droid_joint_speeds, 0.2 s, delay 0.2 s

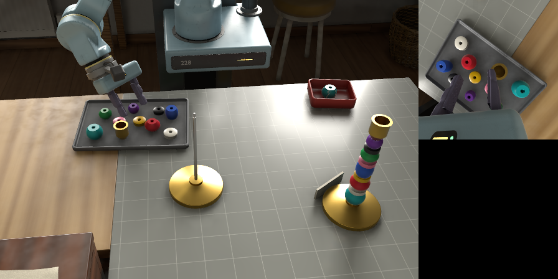R joints 13 41 -30 110 54 66 27, 535 -203 71, 40 38 -83, 69 -72 0, 48. Torso joints 450. Camera 1293 -91 656, -74 8 -67, 10 100 0

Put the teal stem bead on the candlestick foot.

[0.37, 0.25, 0.10, -0.57, -0.31, 0.41, -0.08, 0.34, 0.000]
